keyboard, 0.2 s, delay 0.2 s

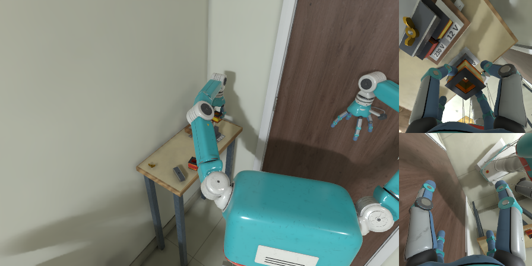R 643 679 876, 0 100 0, -97 0 22, 126, tips 0 -73 123, 72 0 123, 0 72 123, -72 0 123. L 94 837 1197, 0 100 0, 62 0 78, 96, tips 0 44 123, 28 0 123, 0 -65 122, -29 0 123. Base. Camera 986, 0 63 78, 100 0 0

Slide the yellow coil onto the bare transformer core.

L> a1 f9 s4 z9
